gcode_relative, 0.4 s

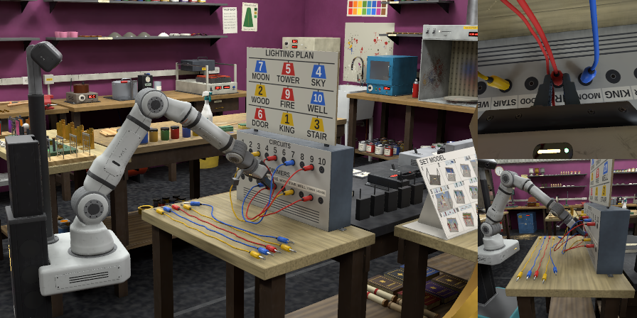R 756 37 971, 70 18 -69, -24 97 1, 16. Base. Camera -300 -2013 1587, 40 89 -22, 91 -41 0

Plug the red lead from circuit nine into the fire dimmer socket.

G91 G1 X-1.9 Y-0.4 Z0.4 A0.1 B-0.2 C0.0 S30.3
